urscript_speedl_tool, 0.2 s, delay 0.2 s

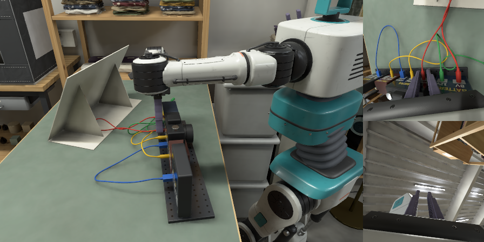R 422 143 1038, -39 -92 -6, -92 38 15, 26. L -77 494 788, 5 91 -40, -13 41 90, 21. Base. Camera 549, 0 51 86, 100 -1 0

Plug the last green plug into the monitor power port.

speedl(in_tool([0.000, 0.000, 0.000, 0.00, 0.00, 0.00]), a=5) # right
rq_move(203) # right
speedl(in_tool([0.064, 0.013, -0.126, -0.05, 0.13, 0.22]), a=5) # left
rq_move(200) # left
set_base([0.000, 0.000, 0.00])
